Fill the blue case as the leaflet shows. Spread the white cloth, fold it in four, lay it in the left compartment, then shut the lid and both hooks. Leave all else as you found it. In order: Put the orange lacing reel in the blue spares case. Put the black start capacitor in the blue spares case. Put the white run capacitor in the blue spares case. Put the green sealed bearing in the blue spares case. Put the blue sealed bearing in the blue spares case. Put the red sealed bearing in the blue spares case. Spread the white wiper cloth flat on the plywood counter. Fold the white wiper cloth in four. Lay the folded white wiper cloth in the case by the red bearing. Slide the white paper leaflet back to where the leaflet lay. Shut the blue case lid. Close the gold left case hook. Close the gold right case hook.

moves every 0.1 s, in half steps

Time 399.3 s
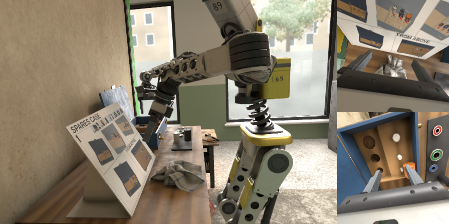C511 R465565598500600500599500489067e531490620 L477555448458591505511500599111e543493389

R504502497500490500500
R507502492500480500500
R508502491500472500500
R509504491500466500500
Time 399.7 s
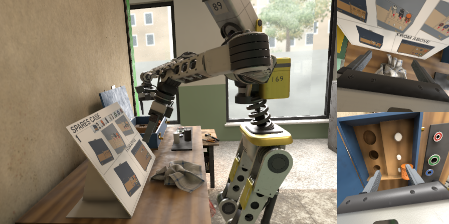C511 R467565596500600500600500506067e531490620 L477555448458591505511500599111e543493389

R510504490500464500500
R510504490500462500500
R511504488500462500500
R510504490500464500500
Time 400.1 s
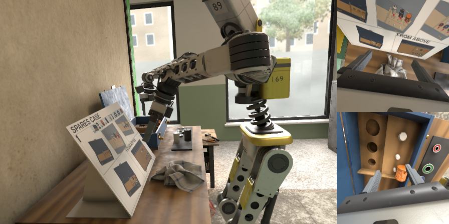C511 R469566594500600500594500533067e532491622 L477555448458591505511500599111e543493389

R510504490500464500500
R510504490500462500500
R510504490498462499500
R510504490500464500500
